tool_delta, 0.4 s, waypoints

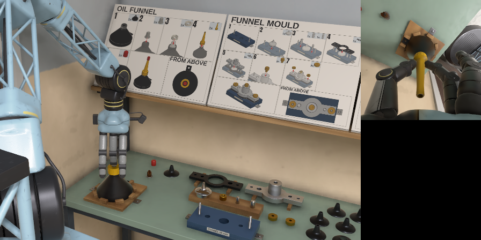R -195 645 1277, -1 100 0, 8 0 -100, 17, tips 0 -22 176, 30 93 177, 0 18 178, -30 93 177. Camera 1607, 1 37 93, 100 -3 0

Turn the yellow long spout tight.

R500500499500500496502t500499500i500502500m500501499r500501499
